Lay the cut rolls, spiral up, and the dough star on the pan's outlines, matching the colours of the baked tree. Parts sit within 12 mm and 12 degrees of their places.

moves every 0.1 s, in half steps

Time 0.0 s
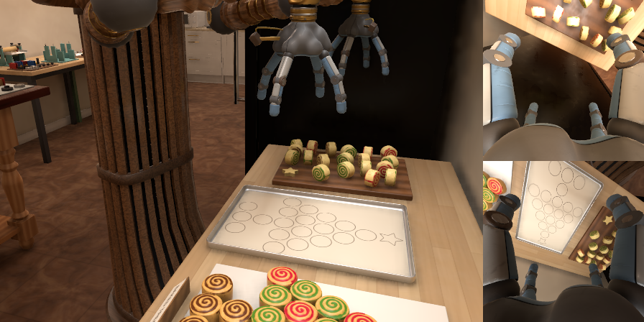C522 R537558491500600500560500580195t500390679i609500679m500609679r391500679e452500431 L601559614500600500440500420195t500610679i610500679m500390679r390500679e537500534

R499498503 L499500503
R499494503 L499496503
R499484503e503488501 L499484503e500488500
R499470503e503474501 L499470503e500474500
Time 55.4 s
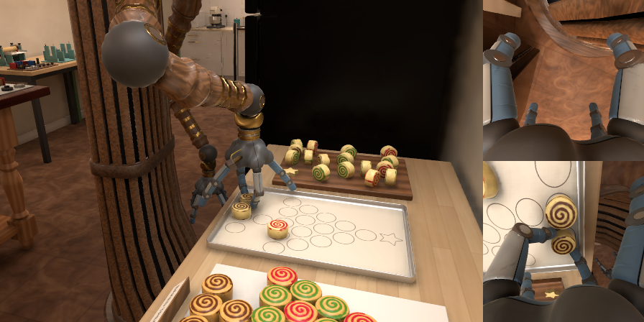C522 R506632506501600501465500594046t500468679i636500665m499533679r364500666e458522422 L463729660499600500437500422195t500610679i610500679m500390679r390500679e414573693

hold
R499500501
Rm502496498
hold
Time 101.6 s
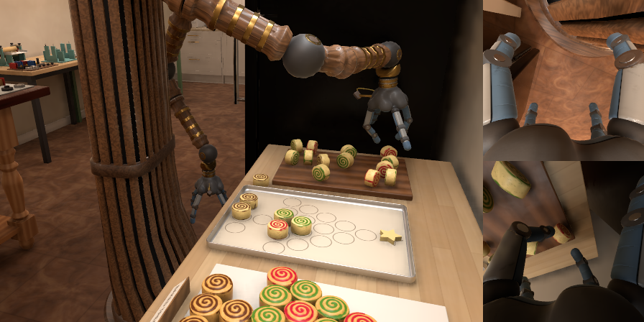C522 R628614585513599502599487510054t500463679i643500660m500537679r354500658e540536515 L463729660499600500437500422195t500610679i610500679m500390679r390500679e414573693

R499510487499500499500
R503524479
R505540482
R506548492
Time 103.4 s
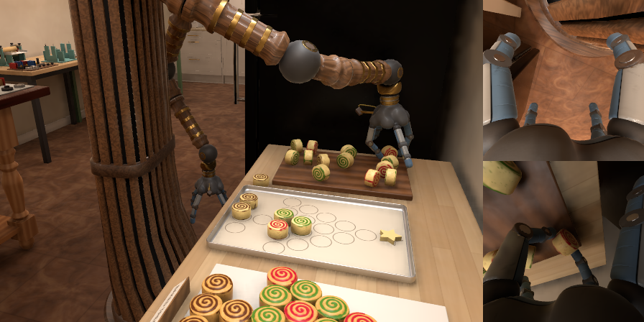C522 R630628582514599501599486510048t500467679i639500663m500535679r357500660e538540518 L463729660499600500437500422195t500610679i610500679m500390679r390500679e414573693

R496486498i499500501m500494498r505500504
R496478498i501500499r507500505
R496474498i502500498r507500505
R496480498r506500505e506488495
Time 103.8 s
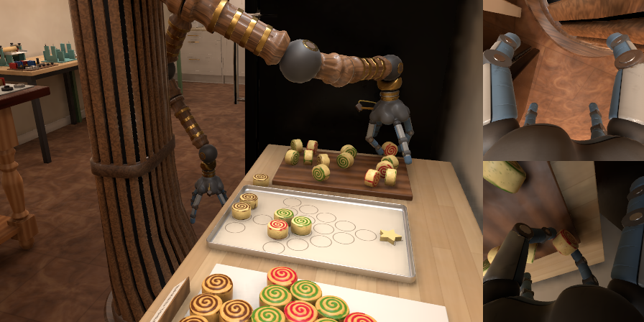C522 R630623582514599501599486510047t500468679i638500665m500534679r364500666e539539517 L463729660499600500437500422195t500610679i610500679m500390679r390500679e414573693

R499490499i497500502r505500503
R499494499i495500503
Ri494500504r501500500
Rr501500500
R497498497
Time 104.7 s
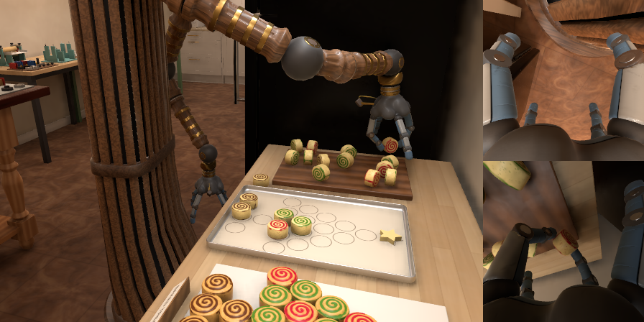C522 R629618581514599501598486513046t500468679i632500668m500533679r368500668e539537514 L463729660499600500437499422195t500610679i610500679m500390679r390500679e414573693

R462458461500438503500i502500499r498500499
R454470452498424504500i502500499e490490426
R452484449497420505500e490488431
R453492448497420505500t500502499i501500499e486492440
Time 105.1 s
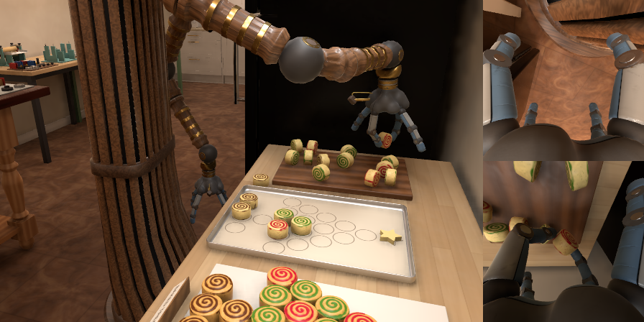C522 R620612572510599506578488562046t500468679i634500667m500534679r366500667e536536497 L463729660499600500437500422195t500610679i610500679m500390679r390500679e414573693

R453496451497420505500e486490445
R453498451497418505500r499500499e486488448
R452500449496418504500e486488451
R452498449496420504500e484486452
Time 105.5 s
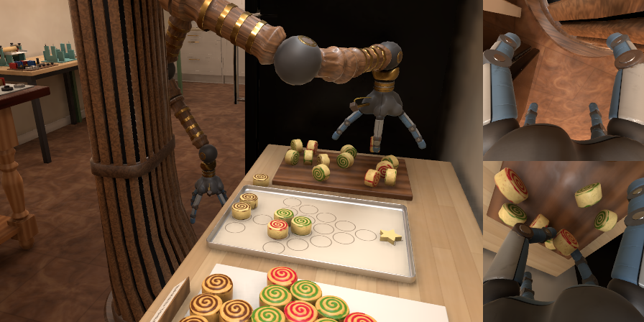C522 R610612561503600507526492596046t500468679i635500666m500533679r365500666e532534484 L463729660499600500437500422195t500610679i610500679m500390679r390500679e414573693

R453498451494420503500e486482454
R453498451496420501500e486480454
R452498452496420501500e484478452
R453500451494420500500e481480452
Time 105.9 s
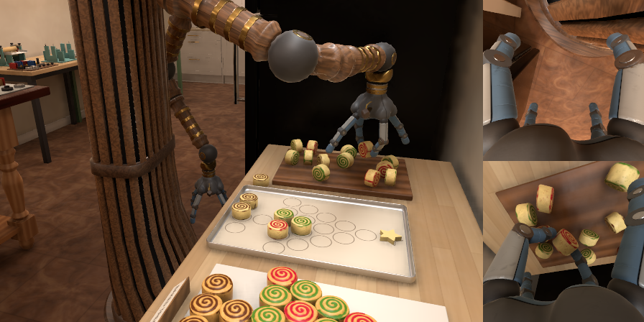C522 R600612550499600504465496594046t500468679i635500666m500533679r365500666e528529473 L463729660499600500437500422195t500610679i610500679m500390679r390500679e414573693

R450504448496422498500e477482451
R447512440497422500500e469482444
R443526433497426500500e459490443
R447552429499452499500e452506446
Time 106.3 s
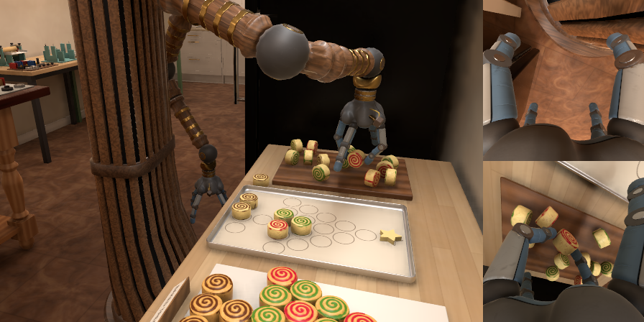C522 R588615537500600501418499557046t500468679i635500666m500533679r365500666e521526460 L463729660499600500437500422195t500610679i610500679m500390679r390500679e414573693

R453568427500480500500
R457556431499494501500
R461534436
R468520443
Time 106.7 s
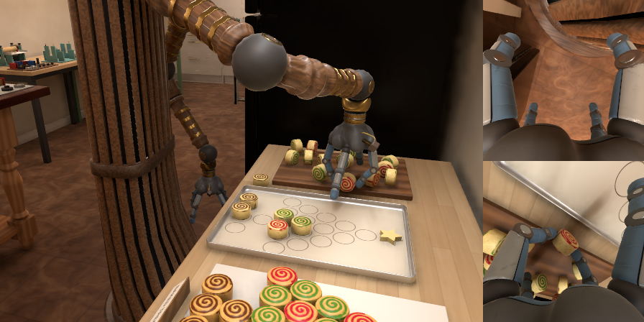C522 R579627521500600500413500549046t500468679i635500666m500533679r365500666e509530450 L463729660499600500437500422195t500610679i610500679m500390679r390500679e414573693

R469510450
R470498452500500500500
R470488449
R462476446
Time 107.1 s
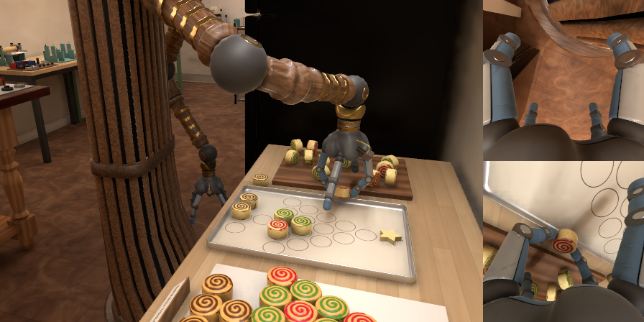C522 R573628510500600500413500549046t500468679i635500666m500533679r365500666e499529442 L463729660499600500437500422195t500610679i610500679m500390679r390500679e414573693

R448468442499502501500e446470452
R428476438499504501500e429472448
R411490437500504500500e411482448
R410500441501504501500
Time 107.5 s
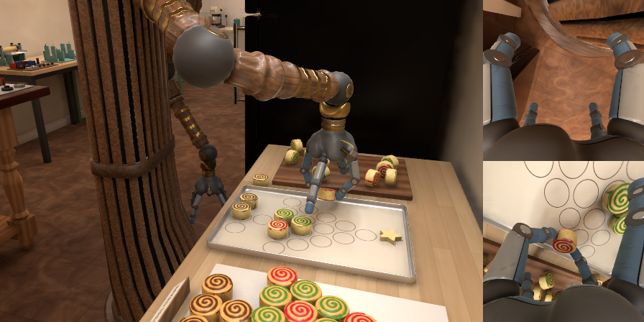C522 R557623496501600500414500551046t500468679i635500666m500533679r365500666e482524430 L463729660499600500437500422195t500610679i610500679m500390679r390500679e414573693

R421506450500504503500
R449522470
R477536486
R489534491
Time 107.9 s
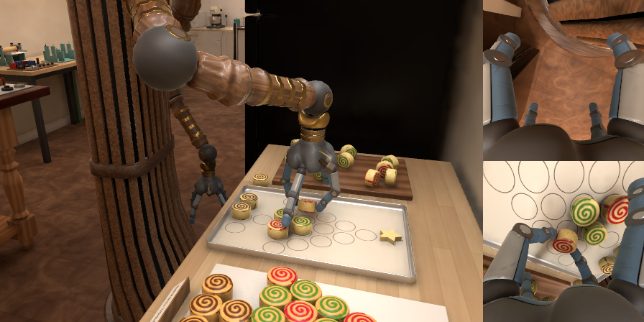C522 R545628488500600500415500552046t500468679i635500666m500533679r365500666e470525426 L463729660499600500437500422195t500610679i610500679m500390679r390500679e414573693

R491524490
R492516488
R493508493
R496502498
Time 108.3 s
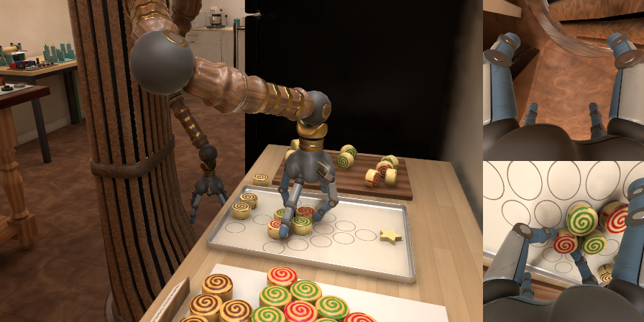C522 R544633486499600500415499552046t500468679i635500666m500533679r365500666e468526426 L463729660499600500437500422195t500610679i610500679m500390679r390500679e414573693

hold
hold
hold
hold
R498498504
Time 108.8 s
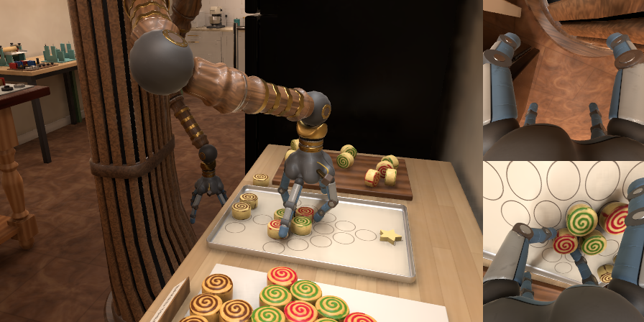C522 R544633486499600500415499552046t500468679i635500666m500533679r365500666e468526426 L463729660499600500437500422195t500610679i610500679m500390679r390500679e414573693

hold
hold
R500498503
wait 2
Rt500501500m500498499
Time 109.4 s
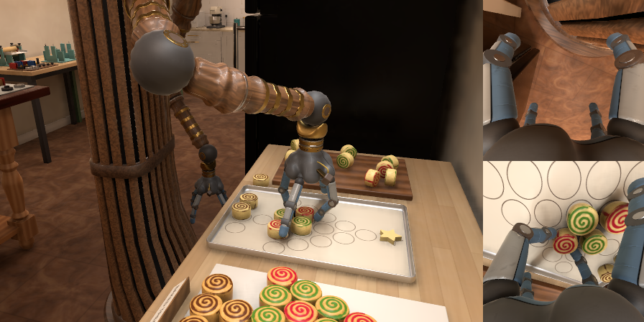C522 R544633486499600500415499552046t500468679i635500666m500533679r365500666e468526426 L463729660499600500437500422195t500610679i610500679m500390679r390500679e414573693

R499496501t500499500m500499500
Rm500501500
R499492501t500498500m500502500
R499478501t500498500m500503500
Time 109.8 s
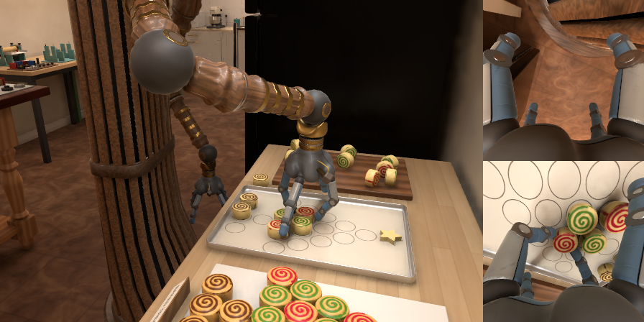C522 R544631486499600500415499552049t500466679i635500666m500534679r365500666e468526426 L463729660499600500437500422195t500610679i610500679m500390679r390500679e414573693

R500458506t500497500m500503500
R510436526500496500500i501500500r499500500
R524426554500492500500i506500496r495500496
R540442580500486500500i508500494r493500494
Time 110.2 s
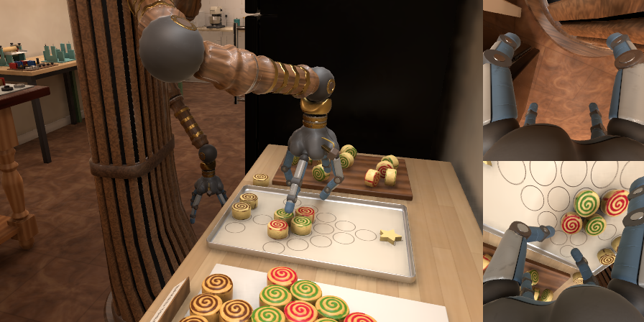C522 R548618494500600500413500548054t500463679i638500664m500537679r362500664e473520425 L463729660499600500437500422195t500610679i610500679m500390679r390500679e414573693

R550466600500482500500i507500494r492500494
R553484611500482500500i506500495r494500495
R552494612500482500500r496500497
R551498610500480500500
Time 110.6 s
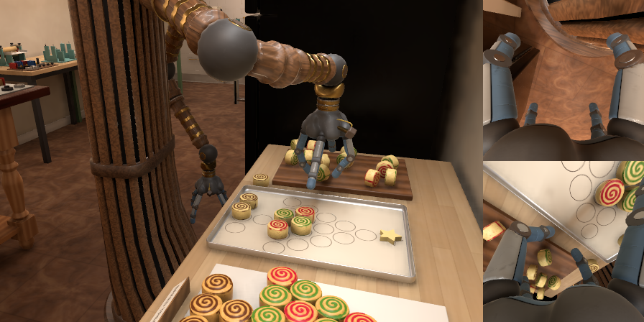C522 R560615518499600500406499535054t500463679i646500658m500537679r355500658e495522436 L463729660499600500437500422195t500610679i610500679m500390679r390500679e414573693

R552498609501480499500
R552500609501482499500
R552500609500482497500e588502583
R555498609500482497500e583498587
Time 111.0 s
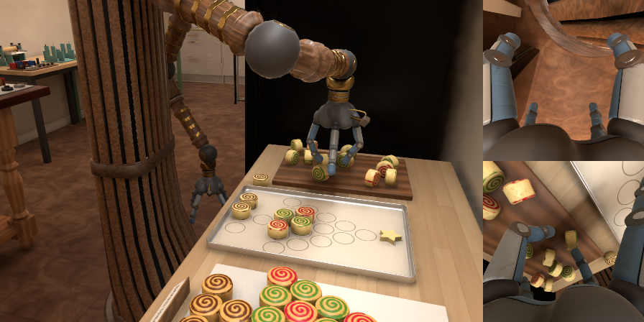C522 R573615542499600499402499521054t500463679i646500658m500537679r354500658e517524454 L463729660499600500437500422195t500610679i610500679m500390679r390500679e414573693

R554498608501482499500e576500591
R552498609501482499500
R552496606500480497500
R550498600502482496500
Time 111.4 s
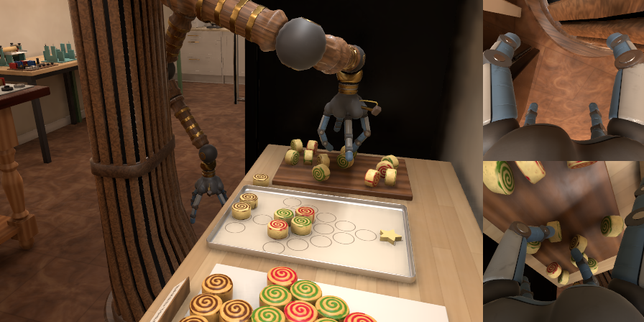C522 R586615569499600499400499505054t500463679i646500658m500537679r354500658e536524481 L463729660499600500437500422195t500610679i610500679m500390679r390500679e414573693

R546498593503484497500e545494589
R538498579501486499500
R531498561500488497500
R522498542502492496500
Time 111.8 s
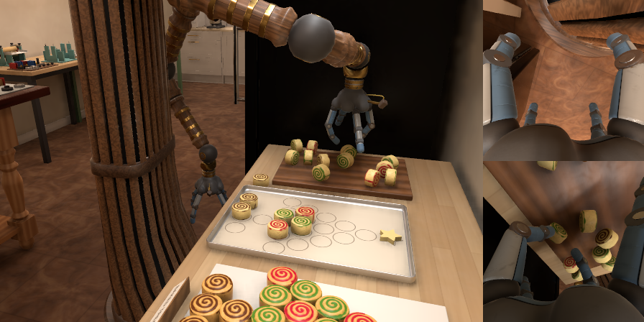C522 R593615584499600499400499496054t500463679i646500658m500537679r354500658e541523495 L463729660499600500437500422195t500610679i610500679m500390679r390500679e414573693

R515498529503496497500
R509498519501496499500
R504498510
hold
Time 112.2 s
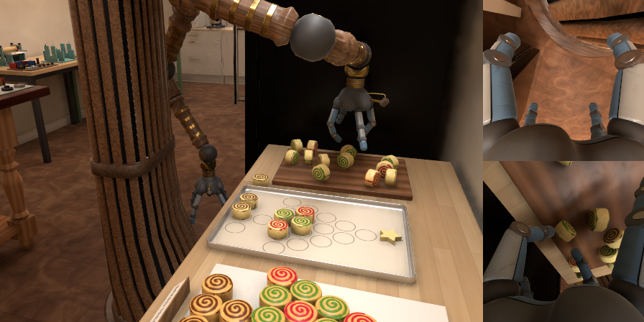C522 R595615587499600500400499494054t500463679i646500658m500537679r354500658e543523500 L463729660499600500437500422195t500610679i610500679m500390679r390500679e414573693

hold
R499498499
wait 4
R497498497
R496498496
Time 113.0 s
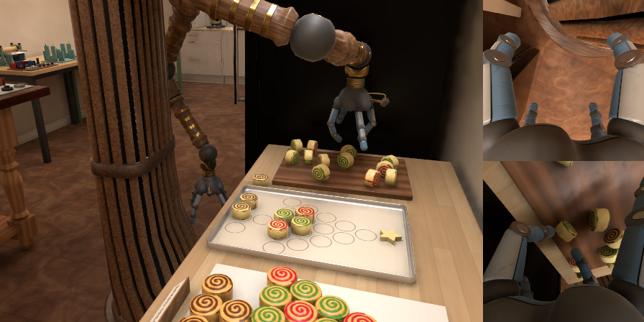C522 R596615587500600500400500494054t500463679i646500658m500537679r354500658e543523500 L463729660499600500437500422195t500610679i610500679m500390679r390500679e414573693

R496498496
hold
hold
R496512498t500498500m500502500
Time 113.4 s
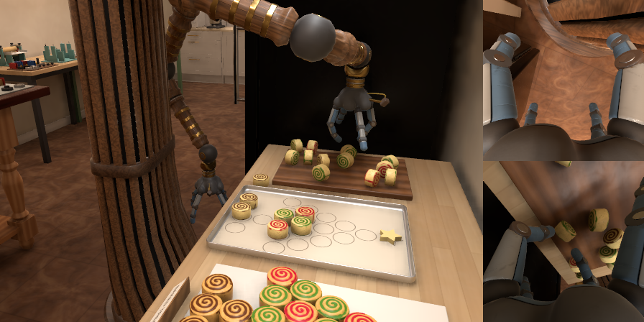C522 R595615587500600500400500494054t500463679i646500658m500537679r354500658e543523500 L463729660499600500437500422195t500610679i610500679m500390679r390500679e414573693

R496528498500498500500
R496538498
R497542497e495516510
R497536497e497512508
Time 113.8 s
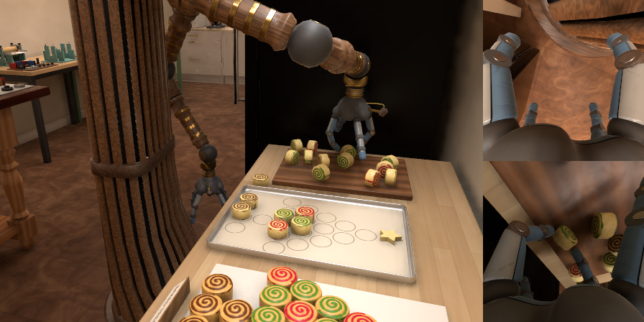C522 R595624587499600500400499493058t500461679i646500658m500539679r354500658e542527501 L463729660499600500437500422195t500610679i610500679m500390679r390500679e414573693

R499524499
R496514498
R496506498
R499502499
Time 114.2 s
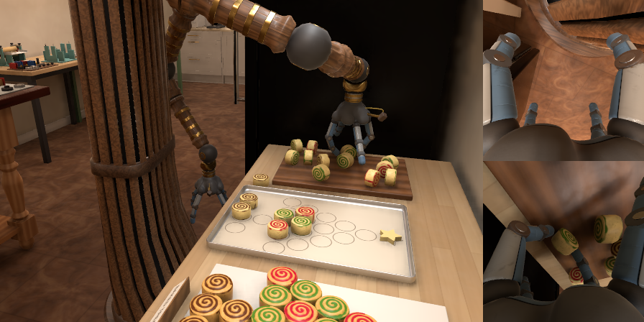C522 R595627587500600500400500493058t500461679i646500658m500539679r354500658e541528502 L463729660499600500437500422195t500610679i610500679m500390679r390500679e414573693

hold
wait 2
Rt500506500m500494500
hold
Rt500506500m500494500
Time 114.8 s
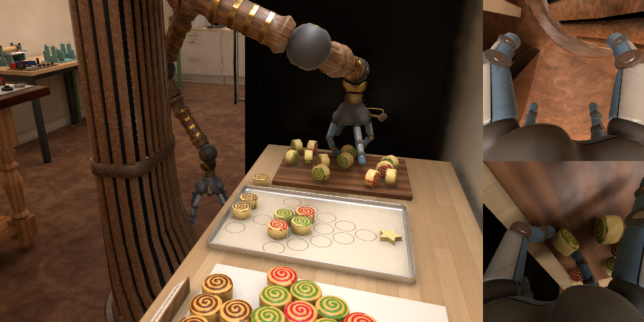C522 R595628587500600500400500493050t500465679i646500658m500535679r354500658e541529502 L463729660499600500437500422195t500610679i610500679m500390679r390500679e414573693

Rm500494500
Rt500504498m500495497r501500501
Ri496500503m500494497r504500504
R497494497i495500504r506500505
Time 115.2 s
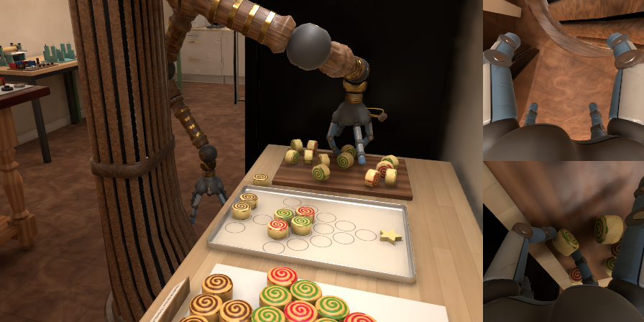C522 R595628587500600500400500493047t500467679i643500660m500533679r356500660e541529502 L463729660499600500437500422195t500610679i610500679m500390679r390500679e414573693

R496486498i495500505m500496498
R497480500i493500506r503500503
R499476499
R497478497i498500502r499500499
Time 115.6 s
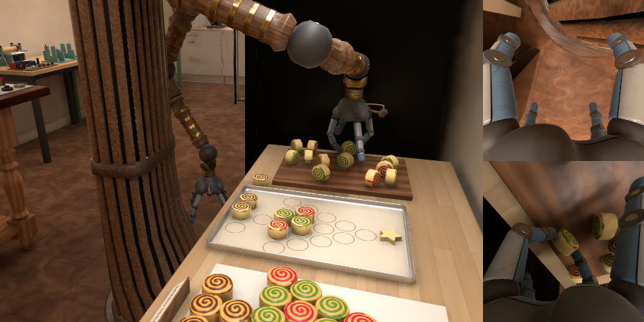C522 R595623587500600500400500493046t500467679i636500666m500533679r362500665e542527501 L463729660499600500437500422195t500610679i610500679m500390679r390500679e414573693

hold
hold
Rr502500502
hold
R497488500
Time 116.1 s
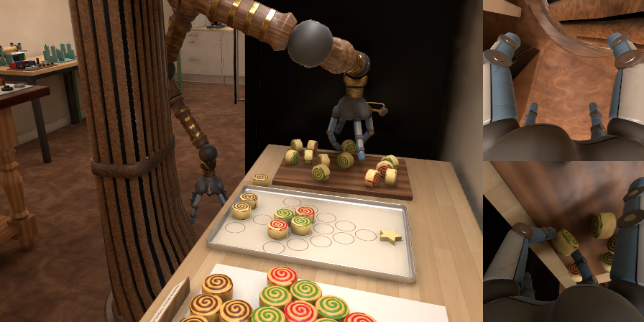C522 R595623587500600500400500493046t500467679i636500666m500533678r363500666e542527501 L463729660499600500437500422195t500610679i610500679m500390679r390500679e414573693

R497470500m500497499r499500499
R497450484501504499500t500502499i502500498r497500498
R490436458501512499500e497470449
R483444427503520500500i503500498r500500499e484476423
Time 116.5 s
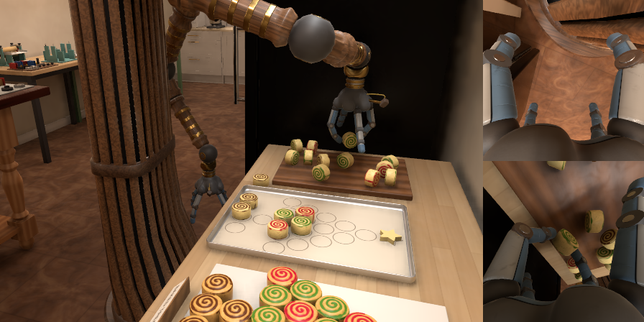C522 R594613583501600501400501498046t500467679i635500667m500533678r362500664e542522494 L463729660499600500437499422195t500610679i610500679m500390679r390500679e414573693

R480468400504528502500r500500499e464494403
R475488385504532502500i505500496r501500500e449508395
R474496381506534500500r502500501e440512398
R474500384506534500500e434512403
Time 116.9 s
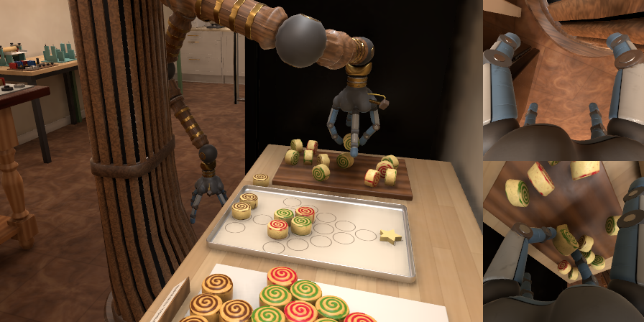C522 R590609559502600504402501521046t500467679i637500666m500533678r363500664e531523471 L463729660499600500437500422195t500610679i610500679m500390679r390500679e414573693

R474500384503532500500e431508408
R474506387503532500500e429510418
R476514392503530500500e427514428
R478540412501522499500e436524450
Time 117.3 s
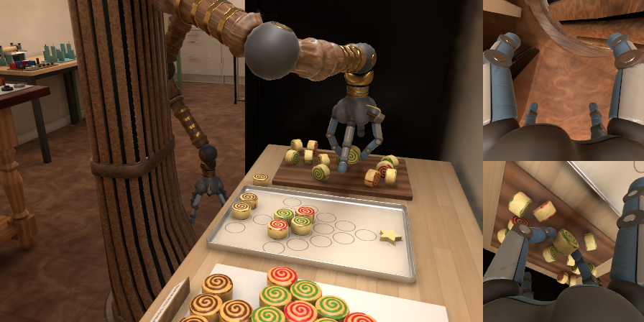C522 R584611534504600507411500545046t500467679i636500666m500533678r365500666e514525452 L463729660499600500437500422195t500610679i610500679m500390679r390500679e414573693

R480578445500510500500e454536479
R481582461e465536491
R474556456e463522482
R469530450e458508471
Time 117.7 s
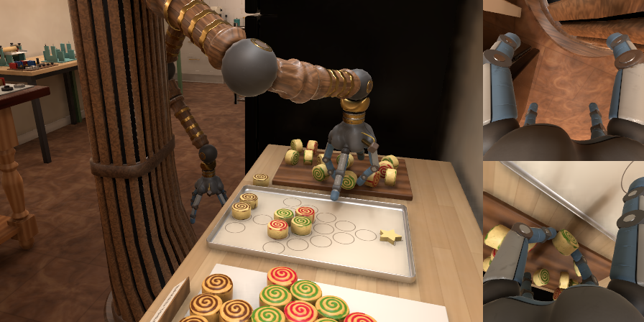C522 R580626523504600507413500549046t500467679i636500666m500533679r365500666e504532447 L463729660499600500437500422195t500610679i610500679m500390679r390500679e414573693

R467518451e461502471
R471508453
R473496452500502500500
R470482449500508500500
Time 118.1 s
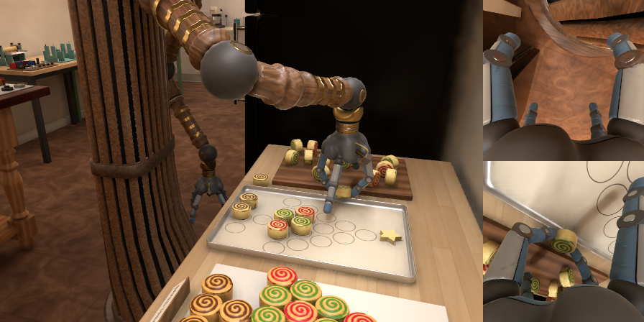C522 R573628510505600507413501550046t500467678i636500666m500533679r365500666e492531438 L463729660499600500437500422195t500610679i610500679m500390679r390500679e414573693

R468472443499520501500
R469472442497540503500
R473482446497560503500
R476492449498572504500
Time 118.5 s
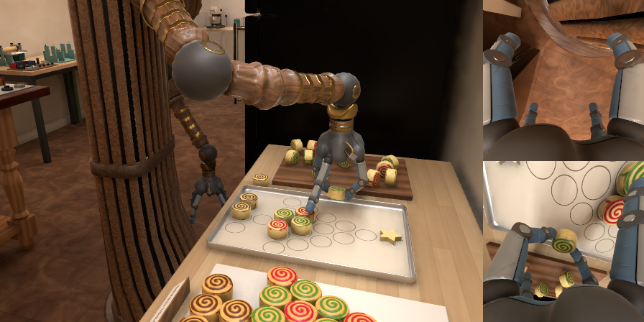C522 R566623497505600504437500578046t500467678i636500666m500533679r365500666e479533433 L463729660499600500437500422195t500610679i610500679m500390679r390500679e414573693

R479496449498576504500
R479500452498576504500e459524496
R480500451497576503500
R477498451498576504500
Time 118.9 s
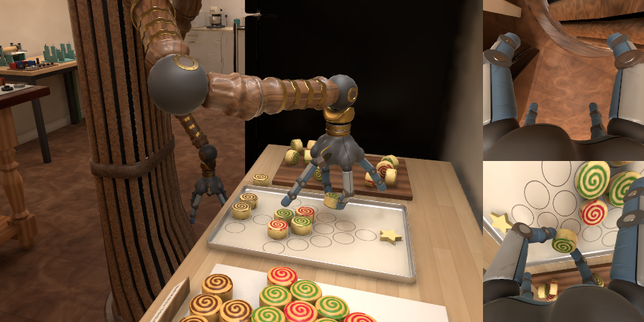C522 R562623487504600501484500599046t500467678i636500666m500533679r365500666e472538433 L463729660499600500437500422195t500610679i610500679m500390679r390500679e414574693

R477498451500576506500
R480502454500574506500
R481504458498568504500
R486512467500552503500
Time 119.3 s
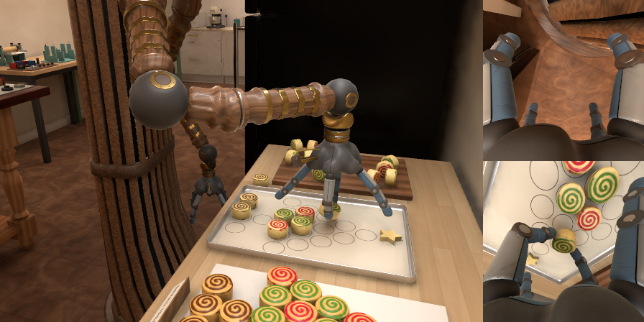C522 R558624476501600500540500592046t500467678i636500666m500533679r365500666e463545434 L463729660499600500437500422195t500610679i610500679m500390679r390500679e414573693

R491528481499528501500
R492534497499512501500
R487530506
R484520509e491504502
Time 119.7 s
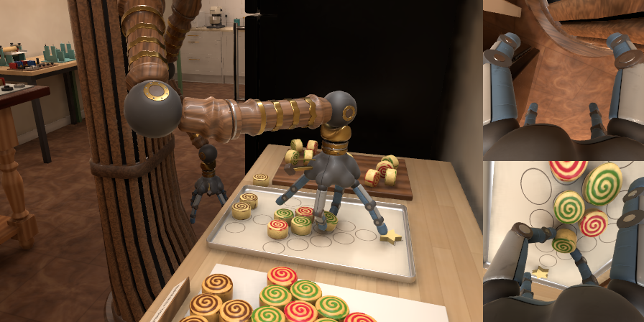C522 R556631474499600500553500585046t500467678i636500666m500533679r365500666e460550437 L463729660499600500437500422195t500610679i610500679m500390679r390500679e414574693

R487510509
R493504507
hold
hold
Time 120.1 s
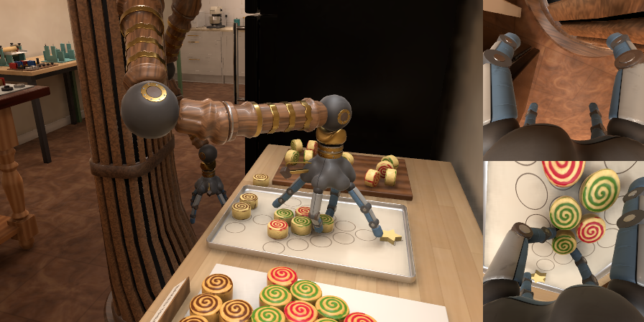C522 R554633475500600500553500585046t500467678i636500666m500533678r365500666e458550437 L463729660499600500437500422195t500610679i610500679m500390679r390500679e414573693

hold
hold
R500500503
R500500506
hold
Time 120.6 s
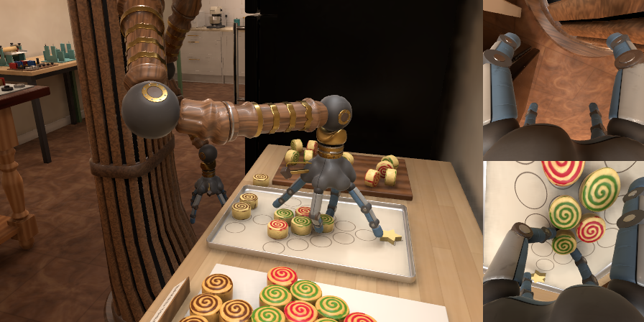C522 R554633475500600500553500585046t500467679i636500666m500533678r365500666e459550437 L463729660499600500437500422195t500610679i610500679m500390679r390500679e414573693

hold
hold
R499498501t500501500i502500499m500499500
R499496501t500499500i501500500m500499500
Rm500501500
